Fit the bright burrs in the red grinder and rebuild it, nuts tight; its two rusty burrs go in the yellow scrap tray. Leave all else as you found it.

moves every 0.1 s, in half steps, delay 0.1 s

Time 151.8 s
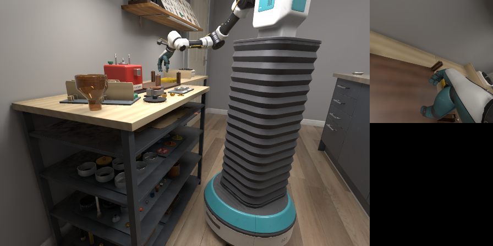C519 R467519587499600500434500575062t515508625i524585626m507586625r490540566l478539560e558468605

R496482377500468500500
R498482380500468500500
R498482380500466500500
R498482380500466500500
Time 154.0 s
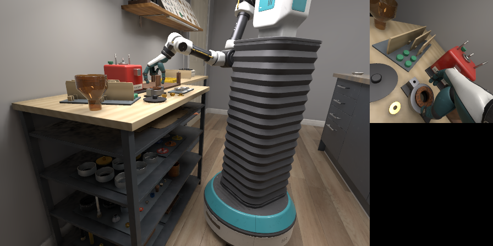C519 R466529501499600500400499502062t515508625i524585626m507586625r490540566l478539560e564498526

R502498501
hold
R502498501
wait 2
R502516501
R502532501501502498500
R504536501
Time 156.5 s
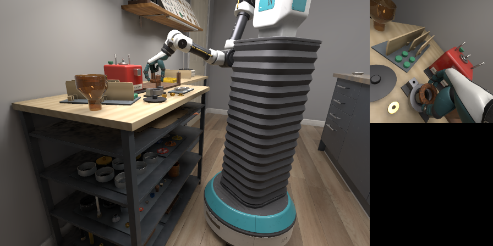C519 R466525501500600500400500502051t515513625i525579626m506580625r490540560l479540554e564498526

hold
hold
Rr499501499l500501499
B491501500
B479501500
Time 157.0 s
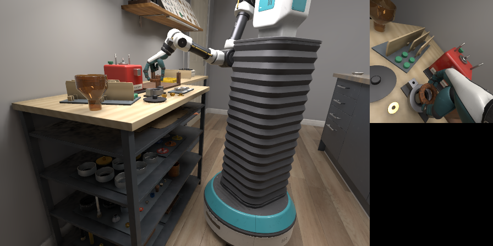C519 R466525501500600500400500502051t515513624i525579626m506580625r490541557l479541552e563498525

Ri497475494r500501499l500501499 B470502501
B474501501
hold
hold
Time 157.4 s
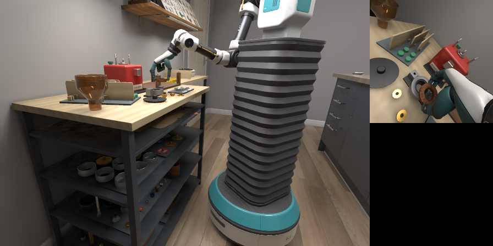C519 R476524506499600500400499502051t515513624i525579626m506580625r490542556l478542551e573498530

hold
hold
hold
hold
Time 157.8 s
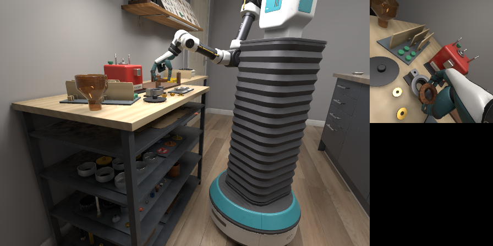C519 R474525505500600501400500502051t515513624i525579626m506580625r490542556l478542551e572498530

hold
hold
hold
hold
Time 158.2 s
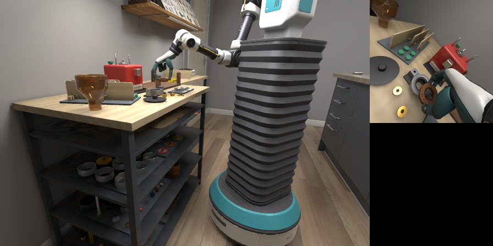C519 R476524506500600500400500502051t515513624i525579626m506580625r490542556l478542551e573498530

hold
R500474504
R498450516500502500500
R488436545500508500500
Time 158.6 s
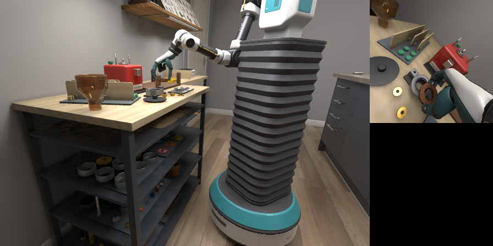C519 R475524506500600500400500502051t515513624i525579626m506580625r490542556l478542551e572498530

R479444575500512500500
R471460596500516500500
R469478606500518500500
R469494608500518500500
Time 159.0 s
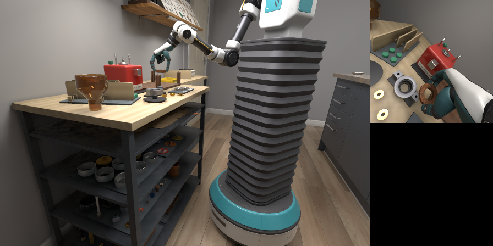C519 R471513519500600500400500510051t515513624i525579626m506580625r490542556l478542551e565497540

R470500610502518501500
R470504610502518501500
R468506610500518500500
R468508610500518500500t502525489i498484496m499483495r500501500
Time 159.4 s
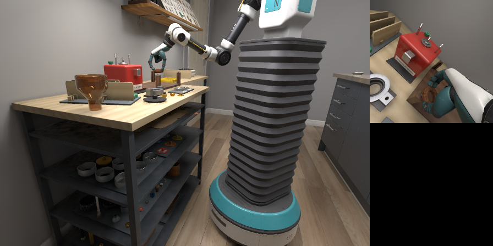C519 R464514541500600501402500522010t517539619i523563622m506566621r490542556l478542551e559494560

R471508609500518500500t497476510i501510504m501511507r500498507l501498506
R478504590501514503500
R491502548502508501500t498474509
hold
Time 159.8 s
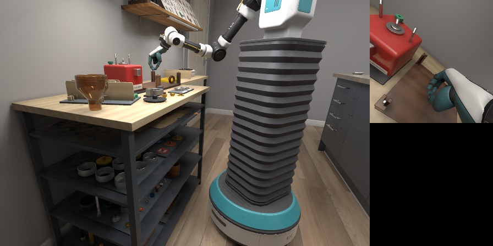C519 R457516562500600500406500533011t516538621i523564624m506564624r490540561l479540555e556487577

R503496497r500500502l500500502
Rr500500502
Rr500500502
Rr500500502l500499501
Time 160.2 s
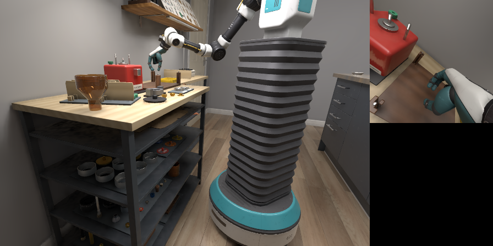C519 R457516564500600501406500534028t515525624i523568625m507568625r490540564l479540558e556486578

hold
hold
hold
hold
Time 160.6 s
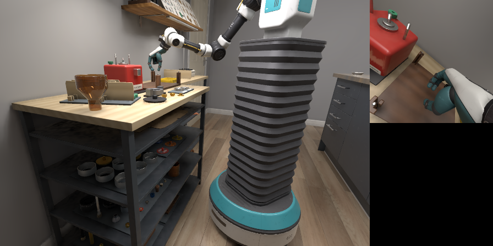C519 R457516564500600501406500534029t515525624i523568625m507568625r490540566l478539559e556486578

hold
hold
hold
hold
